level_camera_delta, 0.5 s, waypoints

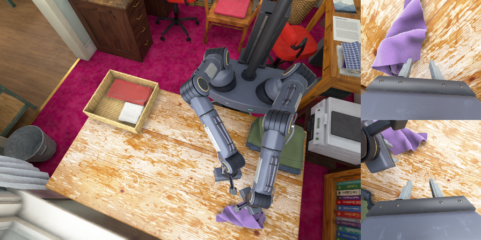R 173 903 84, 0 98 -21, -99 -2 -10, 46. L 289 1016 -8, -1 100 -6, -33 5 94, 46. Base. Camera 1837, -4 91 41, 100 4 0

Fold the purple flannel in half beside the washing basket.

R500500500 L495523493502507498500 B500500500
